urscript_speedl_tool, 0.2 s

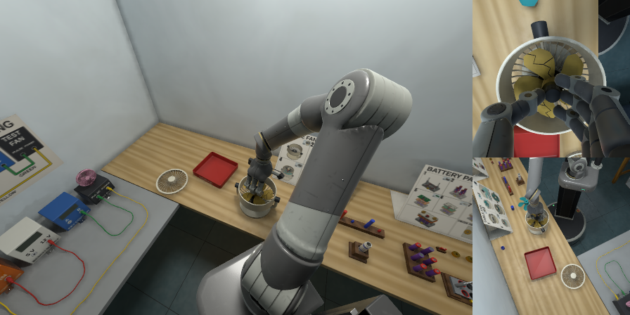R 104 735 517, -3 100 -5, -60 -5 -80, 24, tips 0 -22 175, 30 14 176, 0 25 179, -30 15 176. Base. Head -27 46. Camera 891, 0 72 70, 100 0 0

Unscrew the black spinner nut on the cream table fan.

speedl(in_tool([0.000, 0.000, 0.000, 0.01, 0.00, -0.16]), a=5)
rq_move(219)
set_thumb([0.000, -0.040, 0.015])
set_index([0.000, 0.000, 0.000])
set_middle([0.000, 0.057, 0.016])
set_ring([0.000, 0.000, 0.000])
set_base([0.000, 0.000, 0.00])
set_head([0.00, 0.00])
